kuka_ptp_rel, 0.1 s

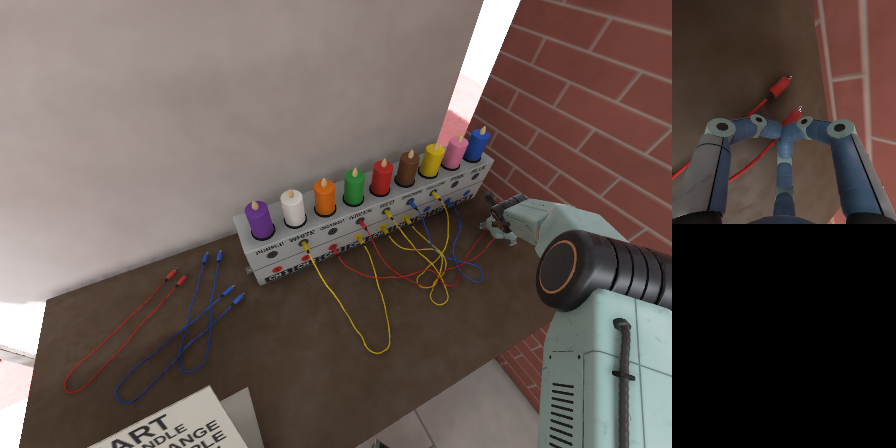R joints -9 60 61 135 -21 -59, 766 66 28, 59 -14 -79, 18 -94 30, 1, tips 0 -10 133, 5 2 130, -8 6 133. Torso joints 270. Base. Head 30 51. Camera 39 249 714, 54 32 -78, 51 -86 0

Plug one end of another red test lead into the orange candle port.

PTP_REL {A1 -0.06, A2 -0.76, A3 0.31, A4 0.73, A5 -0.36, A6 -0.75}
GRIP(0.0)
SET_thumb({thumb_x 0.0, thumb_y 1.1, thumb_z -0.9})
SET_index({index_x -1.2, index_y -1.1, index_z -1.0})
